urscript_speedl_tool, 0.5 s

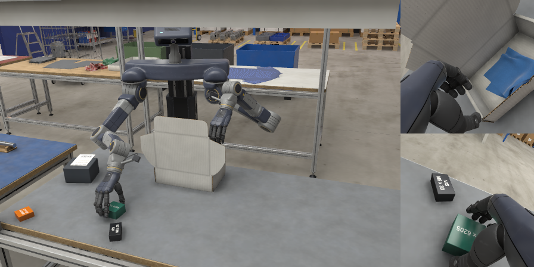R -347 768 1169, 16 96 -24, -48 -14 -87, 79, tips 15 3 125, 21 100 126, 4 93 125, -12 94 122, -27 83 111. L 58 625 1475, 0 100 0, 52 0 85, 41, tips 16 -19 124, 21 -75 125, 4 -74 125, -12 -75 122, -27 -77 109. Base. Camera 793, -1 37 93, 100 3 0

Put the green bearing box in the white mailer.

speedl(in_tool([0.000, -0.001, 0.003, 0.00, 0.00, 0.00]), a=5) # right
rq_move(68) # right
set_thumb([0.000, 0.009, 0.000]) # right
set_index([0.000, 0.000, 0.000]) # right
set_middle([0.000, -0.016, 0.000]) # right
set_ring([0.000, -0.016, 0.000]) # right
set_little([0.000, 0.009, -0.001]) # right
speedl(in_tool([0.000, 0.000, 0.000, 0.00, 0.00, 0.00]), a=5) # left
rq_move(147) # left
set_thumb([0.000, 0.000, 0.000]) # left
set_index([0.000, 0.000, 0.000]) # left
set_middle([0.000, 0.000, 0.000]) # left
set_ring([0.000, 0.000, 0.000]) # left
set_little([0.000, 0.000, 0.000]) # left
set_base([0.000, 0.000, 0.000])
